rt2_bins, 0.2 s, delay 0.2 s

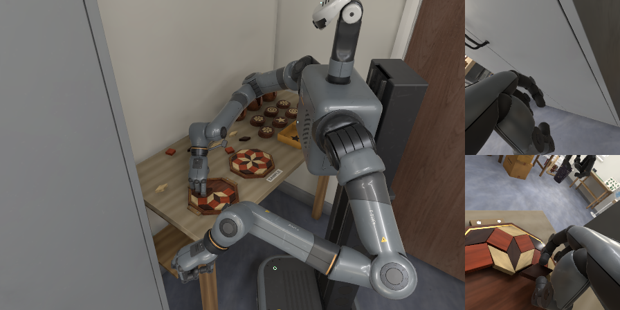R 461 -28 36, 0 0 -100, 10 99 0, 9, tips 17 28 108, 25 62 109, 6 45 63, -13 42 57. L 446 364 106, 0 1 -100, -98 -18 -1, 13, tips 17 -26 108, 26 -67 109, 6 -44 74, -13 -40 67. Base. Camera 331 872 868, 2 -80 -59, -100 -1 -1

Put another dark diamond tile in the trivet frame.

0 129 129 126 128 130 130 255 128 128 128 128 128 128 128 128 128 128 128 128 128 128 128 128 128 128 221 128 128 128 128 128 128 128 128 128 128 128 128 128 128 128
